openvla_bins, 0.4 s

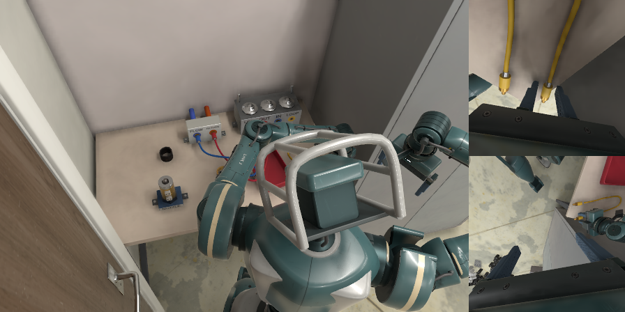R 439 53 946, 7 53 84, -64 -63 45, 110. L 380 77 1303, 12 69 71, 73 -55 41, 34. Base. Camera 1107, 1 -59 -81

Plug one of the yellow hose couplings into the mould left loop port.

128 128 128 128 128 128 255 128 128 128 128 128 128 0 128 128 128
